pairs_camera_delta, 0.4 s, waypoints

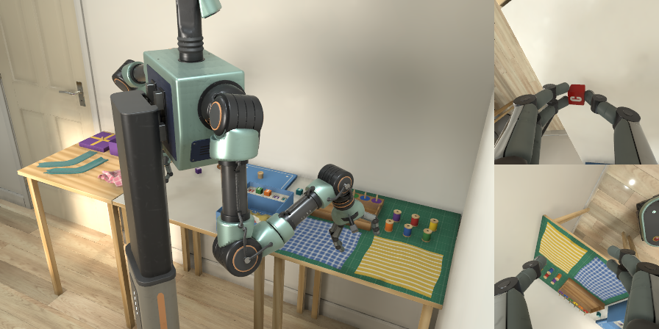R 318 212 1311, 38 73 56, -92 38 13, 92, tips 0 -55 146, 12 54 147, -12 54 147. L -376 84 1967, -10 96 26, 75 -10 65, 20, tips 0 19 145, 12 -19 146, -12 -17 147. Base. Camera 1819, 0 -90 -44

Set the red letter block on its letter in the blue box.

R: position x=+0 y=+0 z=+0 rotation rx=+0.1 ry=+0.0 rz=+0.0 grip=+1 thumb thumb_x=+0 thumb_y=+0 thumb_z=+0 index index_x=+0 index_y=+0 index_z=+0 middle middle_x=+0 middle_y=+0 middle_z=+0 | L: position x=+59 y=-15 z=-2 rotation rx=+0.2 ry=+23.0 rz=+10.9 grip=-15 thumb thumb_x=+0 thumb_y=-11 thumb_z=-4 index index_x=+0 index_y=+6 index_z=-2 middle middle_x=+0 middle_y=+9 middle_z=-3 | base forward=+0 left=+0 turn_left=+0.0
